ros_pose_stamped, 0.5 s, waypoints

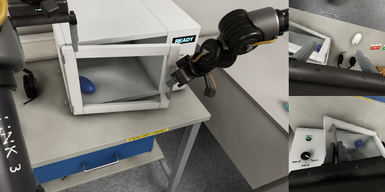R 584 -137 954, 51 24 -82, -42 91 0, 10. L 595 216 1132, 0 0 -100, 0 100 0, 110. Camera 72 207 1450, 66 -32 -68, -37 -93 8
right_pose: {position: {x: 0.5842, y: -0.1372, z: 0.9544}, orientation: {x: -0.206, y: 0.932, z: 0.066, w: 0.291}}
right_gripper: {position: 0.0098}
left_pose: {position: {x: 0.5945, y: 0.2162, z: 1.1316}, orientation: {x: 0.000, y: 1.000, z: 0.000, w: 0.000}}
left_gripper: {position: 0.1100}

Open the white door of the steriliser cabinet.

right_pose: {position: {x: 0.5444, y: -0.1217, z: 0.9543}, orientation: {x: -0.272, y: 0.916, z: 0.084, w: 0.281}}
right_gripper: {position: 0.0000}
left_pose: {position: {x: 0.5951, y: 0.2165, z: 1.1311}, orientation: {x: 0.000, y: 1.000, z: 0.000, w: 0.000}}
